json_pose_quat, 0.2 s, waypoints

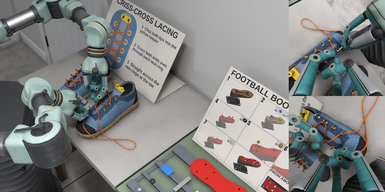R 441 7 82, 53 36 -77, -60 -48 -64, 8, tips 0 24 113, 6 3 144, -5 3 144. L 475 38 114, -17 -44 -88, -85 -39 36, 21, tips 0 -28 102, 12 -7 147, -12 -7 147. Base. Camera 533 -887 1000, 10 71 -70, 99 -14 0
{"right": {"position": [0.441, 0.007, 0.082], "rotation": [0.296, -0.843, 0.414, -0.171], "gripper": 0.008, "thumb": [0.000, 0.024, 0.113], "index": [0.006, 0.003, 0.144], "middle": [-0.005, 0.003, 0.144]}, "left": {"position": [0.475, 0.038, 0.114], "rotation": [0.239, 0.833, -0.497, 0.042], "gripper": 0.021, "thumb": [0.000, -0.028, 0.102], "index": [0.012, -0.007, 0.147], "middle": [-0.012, -0.007, 0.147]}, "base": [0.000, 0.000, 0.000]}

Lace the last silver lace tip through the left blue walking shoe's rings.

{"right": {"position": [0.442, 0.008, 0.082], "rotation": [0.299, -0.842, 0.414, -0.172], "gripper": 0.013, "index": [-0.010, 0.001, 0.135], "middle": [0.010, 0.001, 0.136]}, "left": {"index": [0.012, -0.007, 0.146], "middle": [-0.012, -0.006, 0.146]}}
